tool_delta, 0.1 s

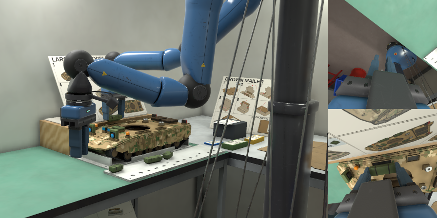R -197 312 1678, 0 100 0, 67 0 74, 70. L -211 290 1046, 0 100 0, 31 0 95, 22. Base. Camera 444, 0 16 99, 100 -3 0

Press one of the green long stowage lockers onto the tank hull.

R503499504501501500490 L499500500 B500500500
